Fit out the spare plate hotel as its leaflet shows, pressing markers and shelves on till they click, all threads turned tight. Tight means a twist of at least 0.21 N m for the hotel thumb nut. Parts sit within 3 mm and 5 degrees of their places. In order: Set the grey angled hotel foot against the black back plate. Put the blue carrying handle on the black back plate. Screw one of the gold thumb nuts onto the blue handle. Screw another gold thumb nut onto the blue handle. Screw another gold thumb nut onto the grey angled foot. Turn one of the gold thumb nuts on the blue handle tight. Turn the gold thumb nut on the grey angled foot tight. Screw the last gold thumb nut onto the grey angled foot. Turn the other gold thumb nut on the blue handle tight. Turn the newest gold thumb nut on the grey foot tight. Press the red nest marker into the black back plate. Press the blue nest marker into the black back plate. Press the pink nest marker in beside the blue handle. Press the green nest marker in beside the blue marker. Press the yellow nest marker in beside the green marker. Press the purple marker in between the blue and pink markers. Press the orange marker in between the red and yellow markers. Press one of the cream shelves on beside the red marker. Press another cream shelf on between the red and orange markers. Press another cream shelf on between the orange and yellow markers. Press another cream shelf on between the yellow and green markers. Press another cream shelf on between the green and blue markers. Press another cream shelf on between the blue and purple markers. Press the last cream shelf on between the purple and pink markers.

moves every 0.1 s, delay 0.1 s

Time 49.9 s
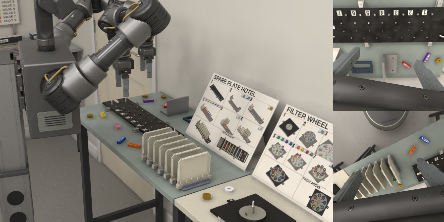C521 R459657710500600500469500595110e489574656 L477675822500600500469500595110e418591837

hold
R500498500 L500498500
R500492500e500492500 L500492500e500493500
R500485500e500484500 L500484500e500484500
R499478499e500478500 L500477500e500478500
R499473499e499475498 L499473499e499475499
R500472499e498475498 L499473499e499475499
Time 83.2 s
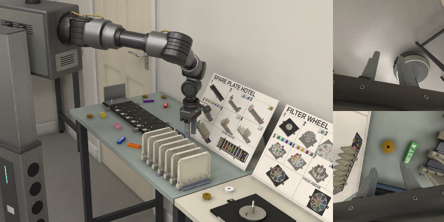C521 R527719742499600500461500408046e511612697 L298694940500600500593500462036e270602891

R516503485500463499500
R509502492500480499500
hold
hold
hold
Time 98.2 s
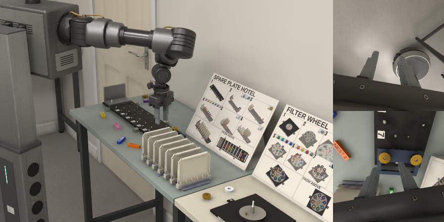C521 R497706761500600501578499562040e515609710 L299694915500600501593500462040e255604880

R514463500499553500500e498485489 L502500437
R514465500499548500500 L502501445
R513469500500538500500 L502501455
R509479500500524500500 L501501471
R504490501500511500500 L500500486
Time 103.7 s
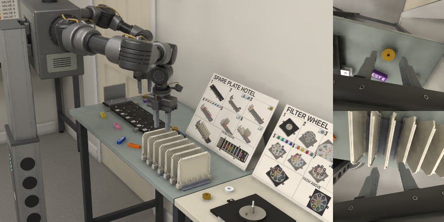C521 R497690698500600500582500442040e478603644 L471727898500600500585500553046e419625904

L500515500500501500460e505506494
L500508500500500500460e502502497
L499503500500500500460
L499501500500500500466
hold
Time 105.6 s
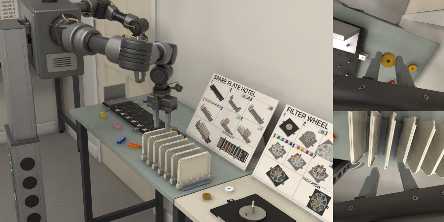C521 R497690697500600500582500442040e478603644 L462704890501600501573498568029e411609913

Re500502499 L449481456499469501500e491476506
L450484456499468501500e496480503
L450498457499469501500e503497499
L454515461499471501500e508514495
L468536473499475501500
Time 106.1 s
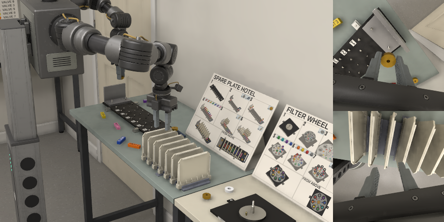C521 R497690697500600500582500442040e478603644 L438698868500600501529499596029e410605914

L483550485499480500500
L494547495500488500500
L497535499
L500519500e496519499
L500511500
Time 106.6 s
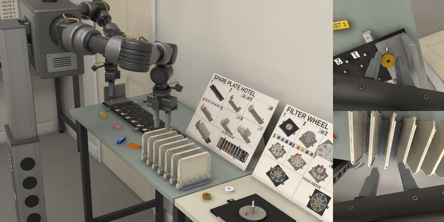C521 R498690698500600500582500442040e478603644 L431718863499600501505499600029e410621912

L500504500
hold
hold
L498500499499500500500
L497501498
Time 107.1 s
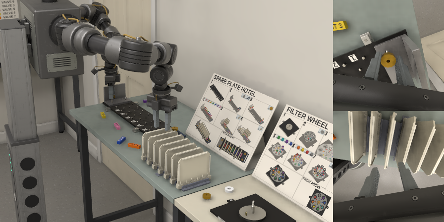C521 R497690698500600500582500442040e478603644 L431719863500600501505499600029e410622912

L497502498
L499503499
L500505500
L500507500
L500507500
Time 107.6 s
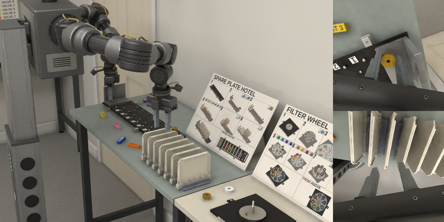C521 R497690697500600500582500442040e478603644 L430721862500600500505500600029e409624912

L500507500
L500505501
L499504500
hold
hold
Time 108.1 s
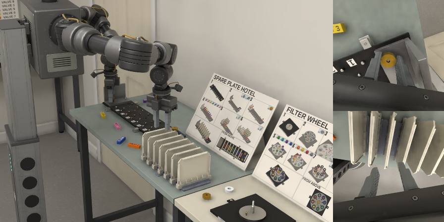C521 R497690697500600500582500442040e478603644 L430724862500600500505500600029e409626912

hold
R502502512500495500503
R504504524500490500500e520496521
R507507539500481500500e533491536
R509508549500474500500e538492544
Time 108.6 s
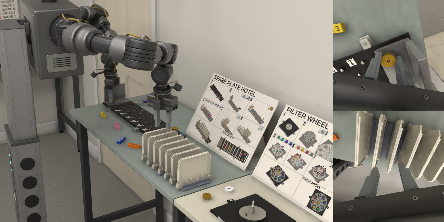C521 R499691705500600500589500454043e485602651 L430724862500600500505500600029e409626912

R510509557500466500500e540497553
R510510559500462500500e537500556 L499502501
R510510560500458500500
R510510561500457500500
R510511561500456500500
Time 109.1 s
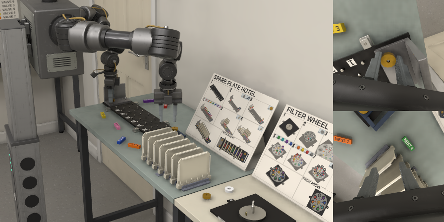C521 R504697734500600500598500518043e503602680 L430724862500600500505500600029e409626912

R511510561501456500500
R511511560501458500500e513503561
R510513558500461500500
R509520553500466499500
R508527545500471500500e501522546
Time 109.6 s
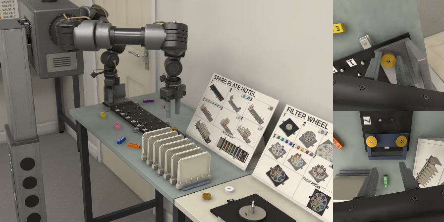C521 R508703764500600500563500578043e509605711 L430724862500600500505500600029e409626912

R505531528500481500500
R502528512500489500500
R501517502
hold
R500501499
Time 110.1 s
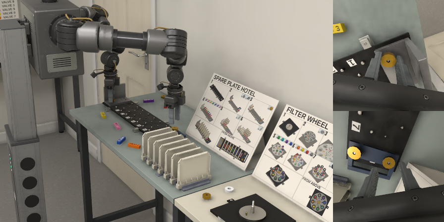C521 R510714771499600499547501588043e508613720 L430724862500600500505500600029e409626912

hold
hold
R501511500
R501522500501500500500
R500526500
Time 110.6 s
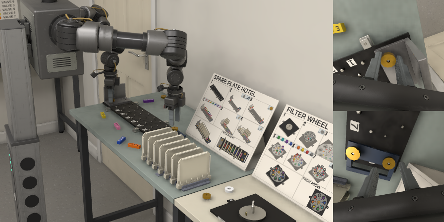C521 R510717771499600500547501588043e508614720 L430724862500600500505500600029e409626912

R500520500500500499460
R500512501500500499460
R500505501500500500461
hold
R499502500500500500500
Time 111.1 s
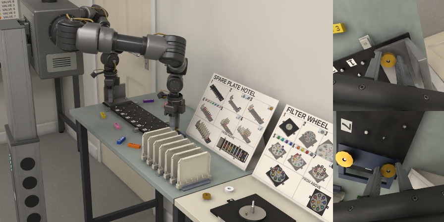C521 R510724771500600500547500588029e507620721 L430724862500600500505500600029e409626912

hold
hold
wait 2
R499502500500524500500 L500502501500523500500
R499502500500549500500 L500502501500547500500e503496499
R499502500500562500500 L500502501501559500500
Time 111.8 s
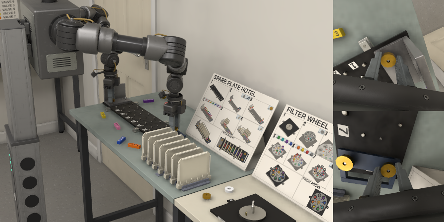C521 R510724771500600500572500570029e507622720 L430724862500600500534500594029e409625912

R500502500500564500500 L500502501501561500500
R500502500500564500500 L500502501500561500500e504496498
R500502500500564500500 L500502501500562500500
R500502500501565500500 L500502501500562500500
R500502500500564500500 L499502500500562500500e505494498
